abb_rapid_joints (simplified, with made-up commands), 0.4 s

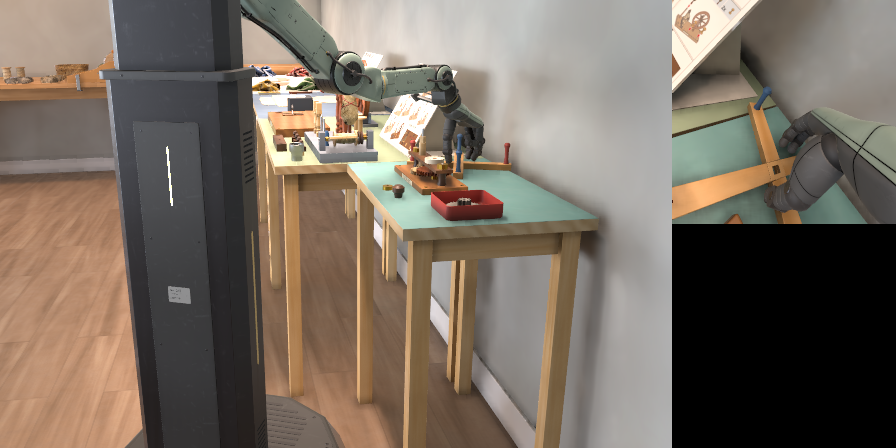R joints 36 44 47 -3 -54 6, 714 -444 836, 0 1 -100, 76 -65 0, 68, tips 19 12 149, 31 99 150, 8 100 150, -13 49 80. Torso joints 650. Base. Camera -1243 -601 1216, 92 25 -29, 26 -97 -1
MoveAbsJ [35.8,43.8,47.3,-3.5,-54.5,6.3], v10, fine, tool0;
g_MoveTo 68.1;
Set_thumb [19.1,12.5,148.5];
Set_index [30.8,99.3,149.9];
Set_middle [8.2,100.0,149.8];
Set_ring [-13.3,48.7,79.7];
Set_torso [649.5];
Set_base [0.0,0.0,0.0];

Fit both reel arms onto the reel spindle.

MoveAbsJ [35.6,44.2,43.7,-4.1,-51.3,7.4], v50, fine, tool0;
g_MoveTo 68.0;
Set_thumb [18.9,12.1,148.5];
Set_index [30.7,99.4,149.9];
Set_middle [8.2,100.2,149.7];
Set_ring [-13.3,48.7,80.0];
Set_base [0.1,0.0,0.0];
